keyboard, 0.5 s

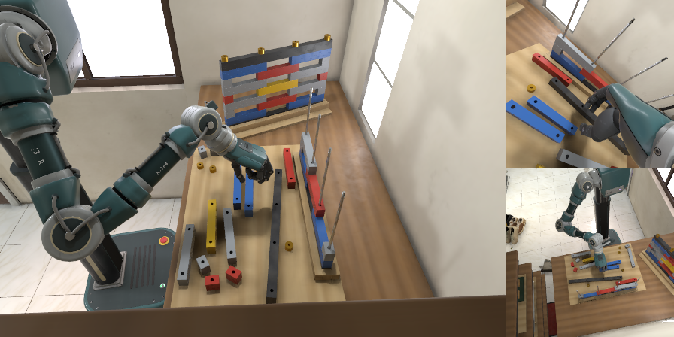R -16 603 588, 0 100 0, 100 0 9, 30, tips 15 24 125, 23 69 125, 6 69 125, -10 40 66, -21 39 60. Base. Camera 743, -1 70 72, 100 2 0

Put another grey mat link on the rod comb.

> a51 f40 s75 q2 x1
